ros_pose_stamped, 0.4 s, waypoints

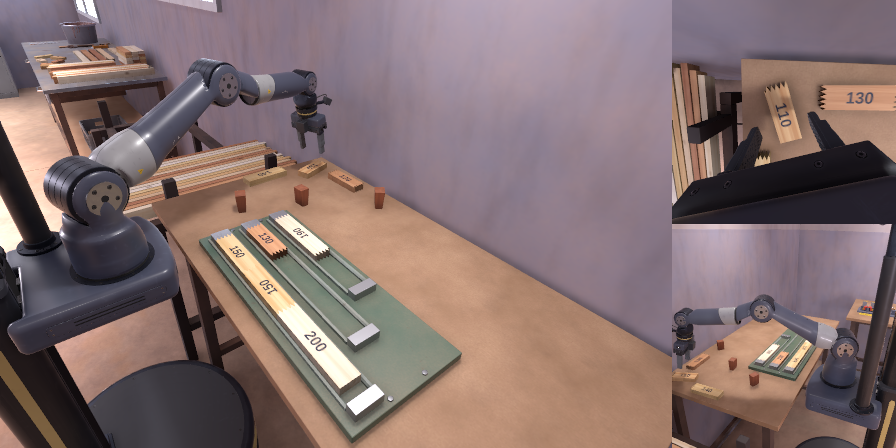R 734 233 95, 18 5 -98, 34 -94 1, 68. Base. Camera 45 -805 590, 51 66 -54, 80 -60 2
pose: {position: {x: 0.7335, y: 0.2334, z: 0.0949}, orientation: {x: -0.981, y: -0.172, z: -0.092, w: 0.012}}
gripper: {position: 0.0680}
base: {forward: 0.0000, left: 0.0000, turn_left: 0.000}

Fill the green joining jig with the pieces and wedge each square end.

pose: {position: {x: 0.7335, y: 0.2368, z: 0.0693}, orientation: {x: -0.981, y: -0.172, z: -0.092, w: 0.012}}
